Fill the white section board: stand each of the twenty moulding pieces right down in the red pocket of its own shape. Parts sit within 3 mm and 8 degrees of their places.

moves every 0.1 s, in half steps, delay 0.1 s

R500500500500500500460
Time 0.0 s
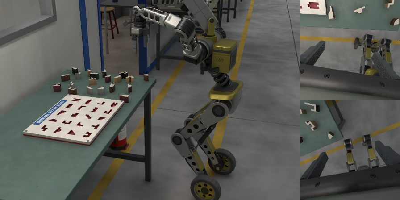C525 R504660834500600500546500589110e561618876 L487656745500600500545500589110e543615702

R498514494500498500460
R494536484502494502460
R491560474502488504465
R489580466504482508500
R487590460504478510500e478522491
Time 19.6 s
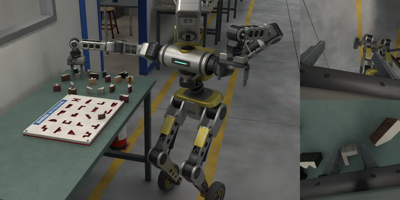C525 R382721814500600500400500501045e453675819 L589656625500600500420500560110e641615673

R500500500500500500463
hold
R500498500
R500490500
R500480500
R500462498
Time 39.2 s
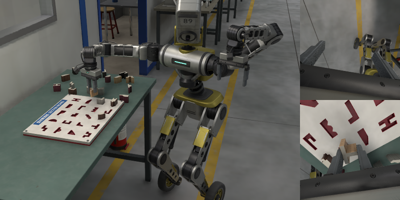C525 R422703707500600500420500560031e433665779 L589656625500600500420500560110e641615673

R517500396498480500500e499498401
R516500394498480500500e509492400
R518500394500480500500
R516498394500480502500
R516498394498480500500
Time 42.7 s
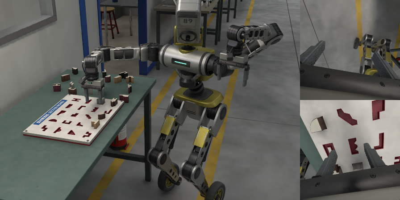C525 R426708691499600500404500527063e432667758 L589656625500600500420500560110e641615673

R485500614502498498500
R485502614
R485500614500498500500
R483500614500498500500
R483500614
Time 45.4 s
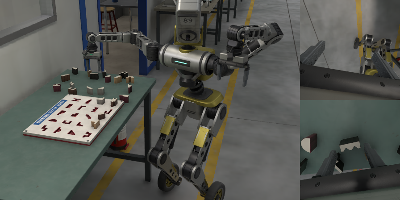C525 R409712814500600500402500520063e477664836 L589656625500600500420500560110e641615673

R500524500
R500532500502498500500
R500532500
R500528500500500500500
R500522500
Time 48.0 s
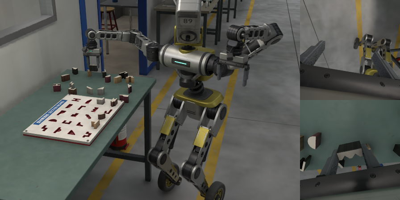C525 R409705812500600500401500517051e476663836 L589656625500600500420500560110e641615673

R512486407500470500500
R514496395500462500500
R514498393500460500500
R514500395500460500500
R515500397498462500500
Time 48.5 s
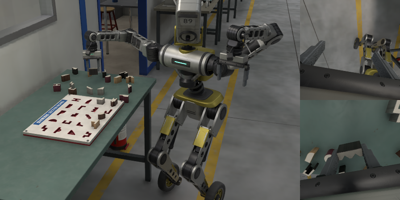C525 R413703783500600501402500483051e466661830 L589656625500600500420500560110e641615673

R515500397498462498500
R514500395500460498500
R514500395500460500500
R514500395500460500500
R514500395500460500500
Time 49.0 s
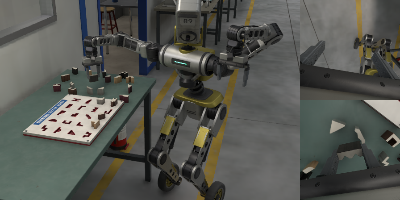C525 R417703758500600501412500452051e454663820 L589656625500600500420500560110e641615673

R514500395498460500500
R514500395498462500500
R515500397500462500500
R514500395500460500500e458506411 Le500500500
R514500395500460500500
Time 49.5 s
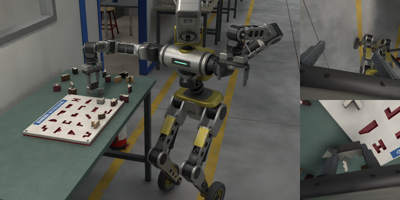C525 R421703730500600501436501423051e439667799 L589656625500600500420500560110e641615673

R515498397498460500500
R515502397498462500500
R515506397498466500500
R513514401500472500500
R511528426500482500500
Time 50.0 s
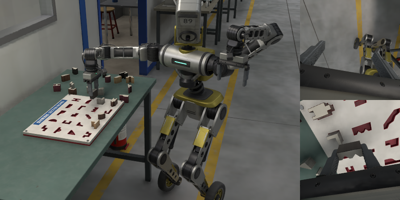C525 R425704702500600501466501406051e432668773 L589656625500600500420500560110e641615673

R507544452498492500500
R503550479
R501546494
R500534500
R498524502
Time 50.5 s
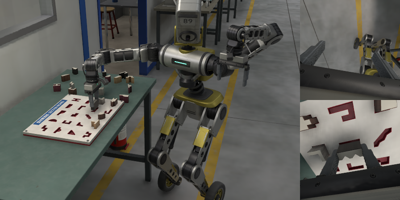C525 R426715693500600500471500404051e432672763 L589656625500600500420500560110e641615673

R498520502
R500520500
R500514500
R500504500
hold
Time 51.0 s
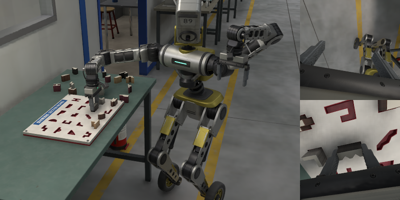C525 R426719693500600500471500404051e432674764 L589656625500600500420500560110e641615673

hold
R500502500500500500510
R500502500500500500509
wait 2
R500486500
R500462500e498476498
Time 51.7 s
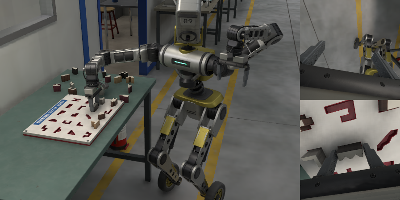C525 R426719693500600500471500404060e432674764 L589656625500600500420500560110e641615673

R493448519500504502500e498476510
R480452554500512502500e498482543
R472468583502524502500e501484575
R471482600503540504500e507490588
R476494607503550506470e515496597
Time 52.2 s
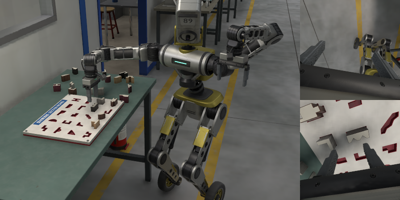C525 R422709703499600501462500407060e432669773 L589656625500600500420500560110e641615673

R480498610503554506500e521492596
R487500613505556503500
R493500612505558503500
R501500611507558503500
R509500612507558503500
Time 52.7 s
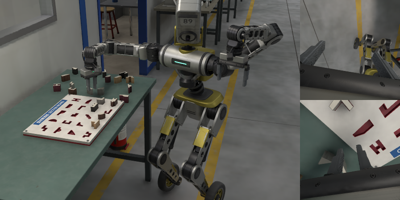C525 R418708732496600505422500437030e438667798 L589656625500600500420500560110e641615673

R515500611506556501500
R523500610506556501500
R529500609506556501500
R537500608508558501500e574488572
R544500605508558499500e579490565
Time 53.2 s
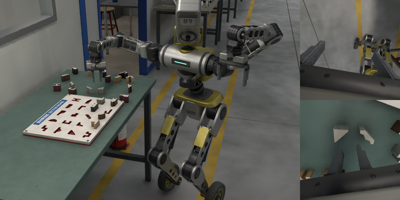C525 R422708762498599512401500485030e454663820 L589656625500600500420500560110e641615673

R553500599506556499500e590468559
R561500594506556497500e599444552
R566500591508556497500
R567504581508556497500
R563510567506554497500
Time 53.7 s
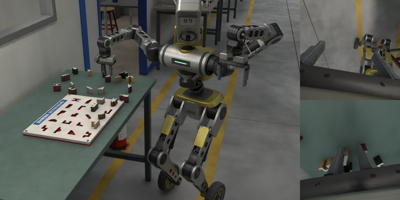C525 R439708791508598517409500542030e484652837 L589656625500600500420500560110e641615673

R552514549504544497500
R535516529504530497500
R518514513502516498500
R505508505
R500502502
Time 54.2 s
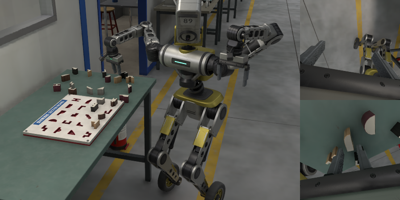C525 R449712800515598516426500567030e494650839 L589656625500600500420500560110e641615673

hold
hold
R500512498
R502526498
R502532500e496510501
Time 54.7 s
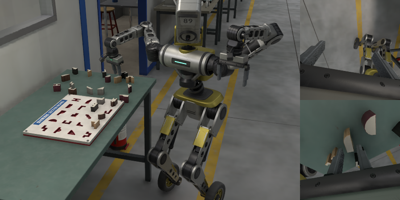C525 R449714800515598516426500567030e494650839 L589656625500600500420500560110e641615673

R502532500
R500528500
R500520500
R500510500
R500504500
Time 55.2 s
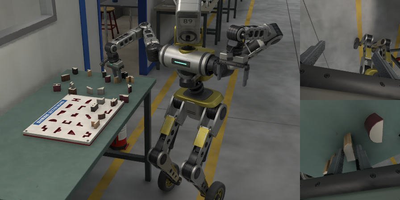C525 R449721800515598516426500567030e493652839 L589656625500600500420500560110e641615673

hold
R500500500500500500470
hold
hold
hold
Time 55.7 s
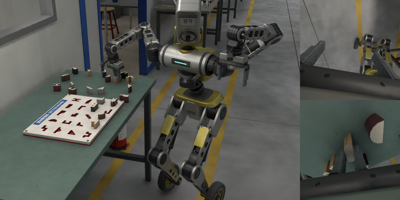C525 R449721800515598516426500567018e493652839 L589656625500600500420500560110e641615673

R500498500
R500490500
R500478500
R500462500
R500450500
R500446500e506498501
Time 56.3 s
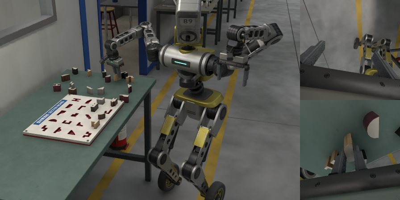C525 R449713800514598516426500567018e494650839 L589656625500600500420500560110e641615673

R500452500
R500472500
hold
hold
R500500500
R497498496
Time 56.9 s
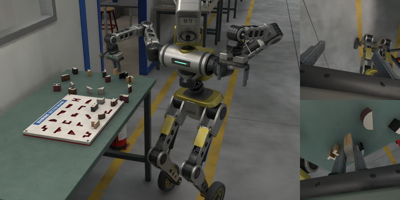C525 R449707800515598516426500567018e495650839 L589656625500600500420500560110e641615673

R485496480
R470494460500496500500
R454494438500492500500e415494474
R444496424500490500500e399488461
R439498416500488500500e394504455
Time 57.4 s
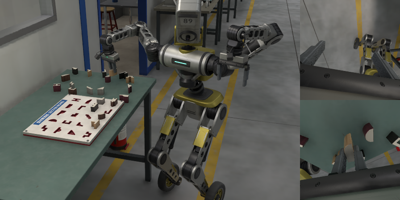C525 R442706790514598517423500564018e484649836 L589656625500600500420500560110e641615673

R438500414500486500500
R438500414500486502500
R440502414498488502500
R442500412498488500500
R444500413500486500500
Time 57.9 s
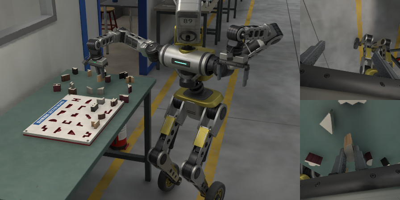C525 R426706767512598518416500555018e456656822 L589656625500600500420500560110e641615673

R452502426500488500500
R460502439500492502500
R463500443500492502500e465520441 Le500500500
R459500431500490500500e463504431
R447496415498486502500e460494411 Le502498500
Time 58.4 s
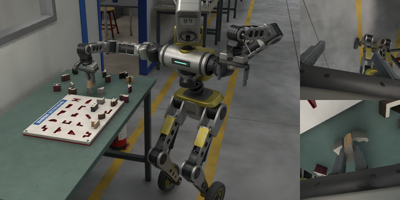C525 R414706749511597520412500547018e441668803 L589656625500600500420500560110e641615673

R445498407500486502500e463496402
R448502409500486502500e471494401
R450502409500486500500e480486396 Le500502500
R449502407498486500500e488476393
R449502407498488502500e497476389
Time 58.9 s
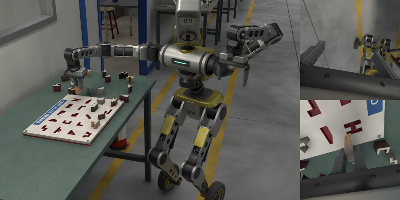C525 R400706725509597521406501535018e432666777 L589656625500600500420500560110e641615673

R452504408498490502500
R462516425
R474532447500496500500
R484544472
R495548491
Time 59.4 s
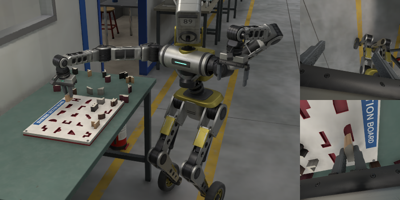C525 R390711705507597522404500529018e435664747 L589656625500600500420500560110e641615673

R500538500
R500528502
R500522500
R500522500
R500514500
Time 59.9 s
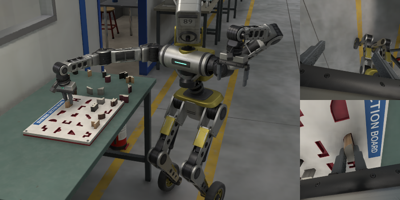C525 R390718705507597521404500529018e434667747 L589656625500600500420500560110e641615673

hold
hold
hold
R500502500500500500510
R500502500500500500509
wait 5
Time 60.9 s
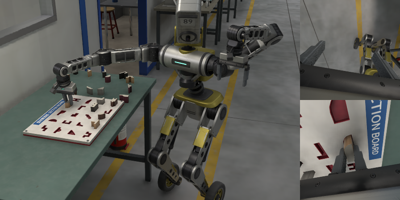C525 R390719705506598521404500529027e434668748 L589656625500600500420500560110e641615673

hold
R500498500
R500480500
R500456500
R494450513498502500500
R486458530498508500500
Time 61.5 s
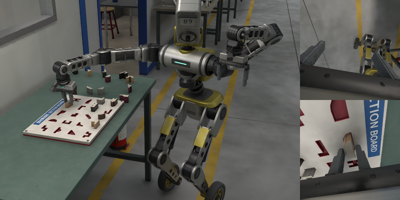C525 R390715705507598521404500529027e434666747 L589656625500600500420500560110e641615673

R477472548494516503500
R472482557492522503514
R469492563490528503500e493494564
R469496563489532506500
R469498563489534508500
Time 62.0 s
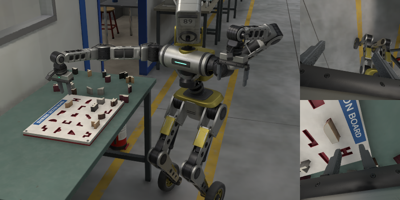C525 R384708718507599514410500544041e432663759 L589656625500600500420500560110e641615673

R469500563489534508500
R467500564489534508500
R467502566491534507500
R467502564491532507500
R467500564491532509500
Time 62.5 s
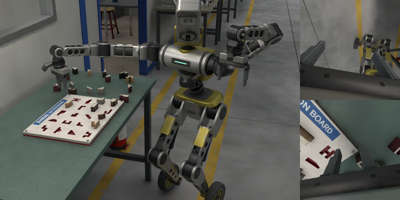C525 R375708735503600503429500570041e432664775 L589656625500600500420500560110e641615673

R465500564494534511500
R465500566494534511500
R465502566494532511500
R465502566494532511500
R469504561496532513500
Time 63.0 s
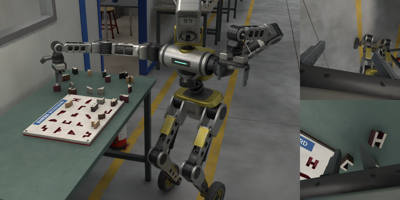C525 R366708752493600496453500588041e434665786 L589656625500600500420500560110e641615673

R470508555496534513500
R475510546496532513500
R479512538498530510500
R487512524499522508500
R492512513499514506500
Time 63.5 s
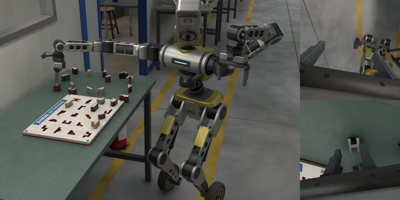C525 R359710767480598497483500599041e436666794 L589656625500600500420500560110e641615673

R497510507
R500504502500502500500
hold
hold
R500512498
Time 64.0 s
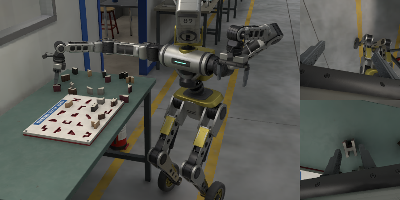C525 R358712768479598497488500599041e437667795 L589656625500600500420500560110e641615673

R502526498
R502534498
R502532502
R500528502
R500522500
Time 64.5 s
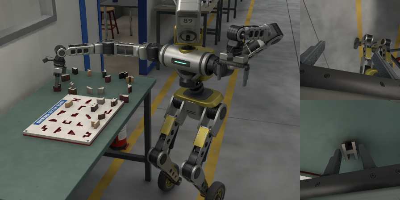C525 R358719768479598497488500599041e437668795 L589656625500600500420500560110e641615673

hold
hold
R500500500
R500500500500502500460
hold
hold
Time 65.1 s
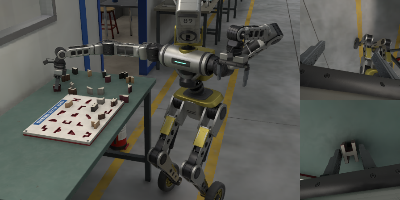C525 R358721768479598497488500599036e437669796 L589656625500600500420500560110e641615673

hold
R500494500
R500486500
R500470500
R500454500
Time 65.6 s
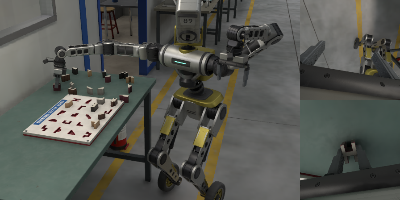C525 R358719768479598498488500599029e437668796 L589656625500600500420500560110e641615673

R500446500
R500446500
R500462500e500484498 Le500502500
R500482500
hold
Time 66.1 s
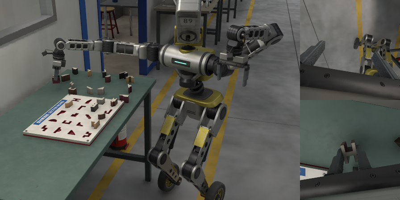C525 R358707768479598497489500599029e437665794 L589656625500600500420500560110e641615673

hold
hold
R513488482500502500500
R530476461500508500500
R550478440500516500500
R564488426500522500500
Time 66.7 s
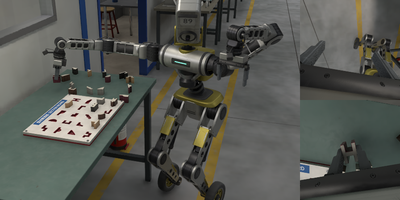C525 R361704764478598498491500600029e437664795 L589656625500600500420500560110e641615673

R571496419500524500500
R570498417500526498500
R570500417500528498500
R570502415500526498500
R570506417500524500500
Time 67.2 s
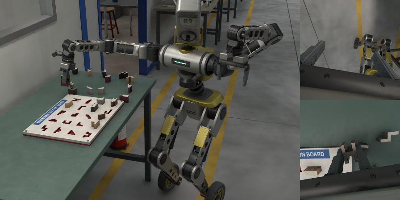C525 R379703743478598503513500599029e437665794 L589656625500600500420500560110e641615673

R567512421500520500500e488496463 Le500500500
R551528438498514498500
R534542458498508498500
R517550479
R505548493
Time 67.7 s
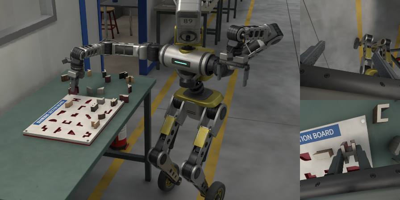C525 R394708725480598506529500596029e434666787 L589656625500600500420500560110e641615673

R500538500
R500526502
R500520502
R500518500
R500512500
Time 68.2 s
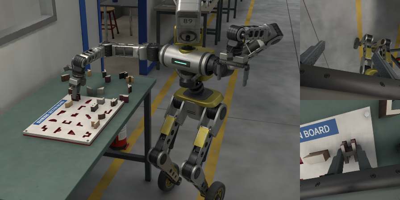C525 R395718724480598506529500596029e434668787 L589656625500600500420500560110e641615673

hold
hold
R500502500500500500510
R500502500500500500509
hold
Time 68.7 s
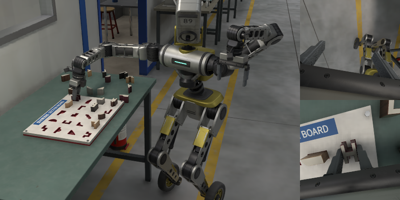C525 R395719724480598506529500596039e434668787 L589656625500600500420500560110e641615673

hold
R500486500
R498460500
R505446517
R516450552500496498500
